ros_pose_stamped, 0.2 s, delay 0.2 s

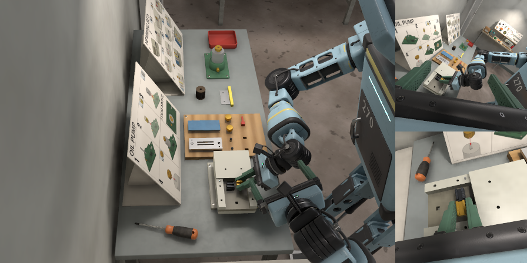R 462 27 76, 72 0 -69, 1 -100 0, 19. L 435 236 405, 15 -93 -32, -93 -25 27, 110. Base. Camera 667 791 1193, -5 -66 -75, -100 5 3
right_pose: {position: {x: 0.4620, y: 0.0274, z: 0.0760}, orientation: {x: -0.920, y: -0.003, z: -0.391, w: 0.001}}
right_gripper: {position: 0.0189}
left_pose: {position: {x: 0.4346, y: 0.2358, z: 0.4051}, orientation: {x: 0.690, y: -0.429, z: 0.385, w: 0.438}}
left_gripper: {position: 0.1100}
base: {forward: 0.0000, left: 0.0000, turn_left: 0.000}

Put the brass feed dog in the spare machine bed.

right_pose: {position: {x: 0.4618, y: 0.0275, z: 0.0666}, orientation: {x: -0.920, y: -0.004, z: -0.392, w: 0.001}}
right_gripper: {position: 0.0000}
left_pose: {position: {x: 0.4344, y: 0.2360, z: 0.4053}, orientation: {x: 0.690, y: -0.429, z: 0.385, w: 0.438}}
base: {forward: 0.0000, left: -0.0001, turn_left: 0.000}
